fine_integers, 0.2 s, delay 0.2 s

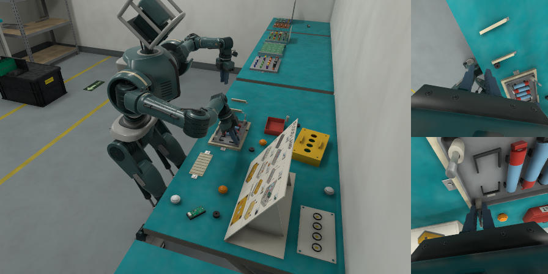R 442 -2 40, 45 0 -89, 1 100 0, 13. L 272 378 150, 1 -1 -100, 79 -62 1, 25. Base. Camera 644 -1100 826, -25 78 -57, 95 32 2
44157,-170,3994,158,26780,20,1270,27240,37776,15002,28130,13718,116,2475,0,0,0

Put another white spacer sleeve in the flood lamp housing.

44133,-169,5826,157,26782,24,2370,31949,37083,14338,26503,16053,-645,3600,0,1,0
